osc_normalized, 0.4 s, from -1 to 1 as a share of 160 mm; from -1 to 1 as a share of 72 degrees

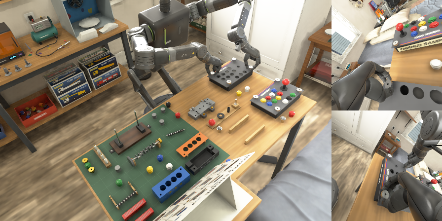R 414 23 863, -1 -1 -100, 25 97 -1, 17, tips 15 31 124, 25 62 125, 6 63 125, -10 42 57, -22 41 52. L 538 217 864, 0 1 -100, -82 -58 0, 17, tips 16 -30 124, 24 -62 126, 6 -62 125, -10 -41 57, -22 -42 52. Base. Camera 1192 -866 1735, -59 40 -70, 64 77 -10

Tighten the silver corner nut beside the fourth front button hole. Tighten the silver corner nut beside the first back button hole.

[-0.002, -0.003, -0.005, 0.000, 0.002, -0.434, 0.96, -0.006, 0.006, 0.002, 0.000, 0.000, 0.000, 0.000, 0.000, 0.000, -0.006, 0.007, -0.005, -0.003, 0.008, -0.008, -0.001, -0.001, -0.002, -0.004, 0.003, -0.437, 0.96, -0.008, -0.002, 0.002, 0.000, 0.000, 0.000, 0.000, 0.000, 0.000, -0.001, -0.007, -0.007, -0.003, -0.004, -0.007, 0.000, 0.000, 0.000]
